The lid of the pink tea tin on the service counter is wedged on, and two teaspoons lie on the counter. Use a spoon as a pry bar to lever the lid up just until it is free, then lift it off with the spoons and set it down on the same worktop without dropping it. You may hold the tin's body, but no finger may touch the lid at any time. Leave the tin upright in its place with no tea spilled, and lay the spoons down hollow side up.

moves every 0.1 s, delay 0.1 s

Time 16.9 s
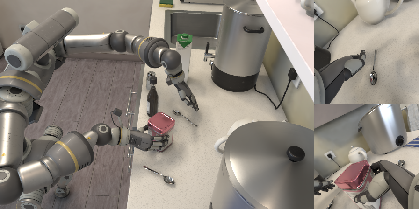C540 R511692438560535572577500436066t513501605i518580605m503580605r490579602l477576591e412675365 L530698482469595494405469501013t545416563i520393594m503388600r486387591l465403578e468662544

Rt502542492m501487499r500492501 Lt485534510i495563511m502575469r506579481l512559495
Lt475539498i498542502m502545457r505558458l513555471
Lt481526496i499521497r503523463l505530465
Lt489514498i499507499l503506479
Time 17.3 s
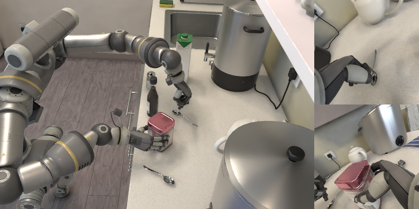C540 R511692438560535572577500436066t513501605i518580605m504580605r489579602l477576591e412675365 L530698482469595494405469501000t523457569i514454606m505463565r492466562l479468559e468662544

Rr500493500 Lt495505499i500506498r500501494l503500493
L500501500t497503499i500503499r500500496l501500497
L498505500i500504499m500500499
L496510501i500501500
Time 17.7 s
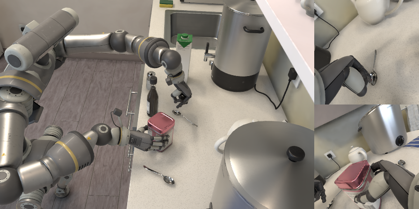C540 R511692438560535572577500436066t513501605i518580605m504580605r489579602l477576591e412675365 L530699482469595494405469501000t518463568i514459605m505463563r492467556l481468551e468662544

L497512501i500501500
L498511500
L499511499
L500510501
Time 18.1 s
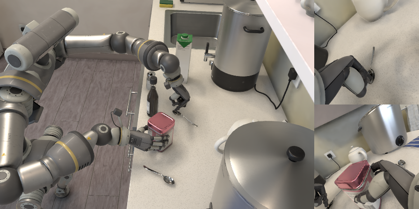C540 R511692438560535572577500436066t513501605i518580605m504580605r489579602l477576591e412675365 L529703483469595494405469501000t518463568i514460605m505463562r492467555l481468550e469665546

L501506506
L501502512
L502500517
L502500520
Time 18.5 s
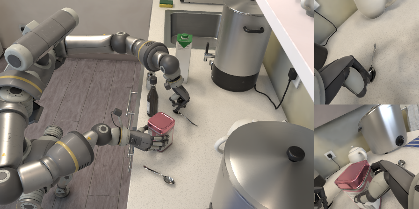C540 R511692438560535572577500436066t513501605i518580605m504580605r489579602l477576591e412675365 L530705487469595494405469501000t518463568i514460605m505463562r492467555l481468550e469666550

L502500522
L502500523
L502500523e497498518
L502500522
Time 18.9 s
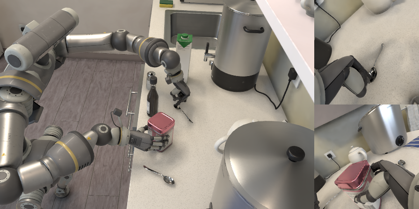C540 R511692438560535572577500436066t513501605i518580605m504580605r489579602l477576591e412675365 L531705497469595494405469501000t517463568i514460605m505463562r492467555l481468550e468667558

L502499521
L502500520
L501500516
L501498512
